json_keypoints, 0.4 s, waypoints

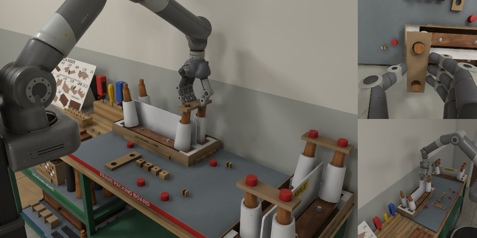R 695 10 1049, 0 2 -100, -11 99 2, 44, tips 0 -35 175, 30 33 178, 0 33 178, -30 32 178. Base. Camera -206 -923 1515, 60 70 -39, 75 -66 0
{"arm": {"points": [695.5, 8.4, 1169.4, 698.3, -21.6, 1049.0, 691.5, 42.1, 1049.9], "thumb": [0.0, -34.8, 175.4], "index": [30.3, 32.8, 177.5], "middle": [0.0, 32.6, 177.6], "ring": [-30.3, 32.3, 177.6]}, "base": [0.0, 0.0, 0.000]}

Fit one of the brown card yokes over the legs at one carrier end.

{"arm": {"points": [695.5, 8.4, 1169.5, 699.0, -28.3, 1048.9, 690.9, 48.7, 1050.1], "thumb": [0.0, -42.0, 175.5], "index": [30.3, 40.6, 177.7], "middle": [0.0, 40.4, 177.8], "ring": [-30.3, 40.1, 177.8]}}
